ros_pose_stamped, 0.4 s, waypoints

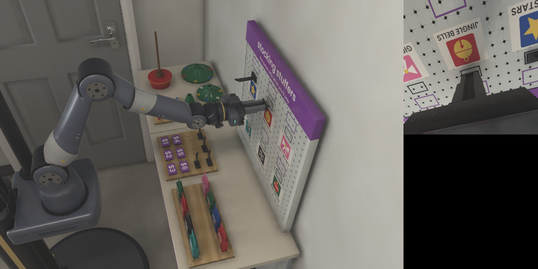R 765 -16 378, 100 -3 0, 3 100 0, 15. Base. Camera 335 -869 1177, 18 68 -71, 97 -26 0
pose: {position: {x: 0.7651, y: -0.0164, z: 0.3777}, orientation: {x: 0.012, y: 0.708, z: -0.009, w: 0.706}}
gripper: {position: 0.0152}
base: {forward: 0.0000, left: 0.0000, turn_left: 0.000}

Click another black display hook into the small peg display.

pose: {position: {x: 0.7687, y: -0.0161, z: 0.3772}, orientation: {x: 0.008, y: 0.705, z: -0.007, w: 0.709}}
gripper: {position: 0.0002}
